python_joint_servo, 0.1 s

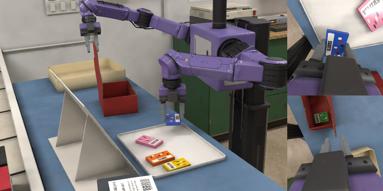R joints 112 36 84 63 -18 -113 -21, 603 -182 1110, 0 43 -90, 100 -2 -1, 29. L joints 153 86 33 129 -47 -113 153, 380 337 941, 0 0 -100, 96 -26 0, 53. Torso joints 698. Base. Camera 749 1532 1481, -20 -92 -34, -97 23 -5
right.servo_j([1.959, 0.631, 1.474, 1.094, -0.313, -1.974, -0.363])
right.gripper.move(0.029)
left.servo_j([2.667, 1.497, 0.571, 2.251, -0.817, -1.964, 2.665])
left.gripper.move(0.053)
torso.move(0.698)
base.move(0.000, 0.000, 0.000)

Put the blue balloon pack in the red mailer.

right.servo_j([1.957, 0.631, 1.474, 1.091, -0.313, -1.974, -0.365])
left.servo_j([2.653, 1.379, 0.600, 2.209, -0.767, -1.893, 2.585])
left.gripper.move(0.044)
